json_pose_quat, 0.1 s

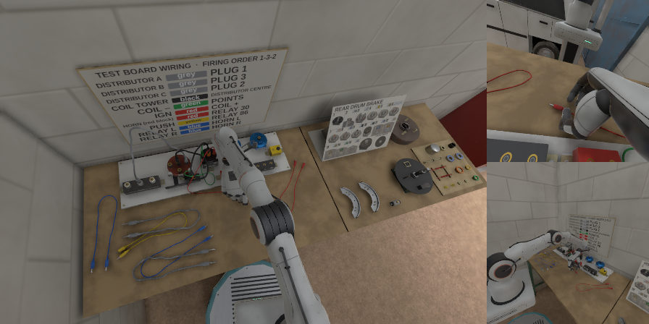R 597 92 17, -12 -33 -94, -99 6 11, 7, tips 24 46 154, 25 88 157, 9 61 105, -14 57 94, -30 55 85. Base. Camera 300 244 989, 42 -14 -89, -9 -99 11
{"arm": {"position": [0.597, 0.092, 0.017], "rotation": [0.162, 0.683, -0.708, 0.079], "gripper": 0.007, "thumb": [0.024, 0.046, 0.154], "index": [0.025, 0.088, 0.157], "middle": [0.009, 0.061, 0.105], "ring": [-0.014, 0.057, 0.094], "little": [-0.030, 0.055, 0.085]}, "base": [0.000, 0.000, 0.000]}

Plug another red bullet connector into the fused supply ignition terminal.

{"arm": {"position": [0.597, 0.090, 0.016], "rotation": [0.162, 0.684, -0.707, 0.079], "gripper": 0.009, "thumb": [0.025, 0.044, 0.154], "index": [0.025, 0.089, 0.157], "middle": [0.009, 0.062, 0.104]}}
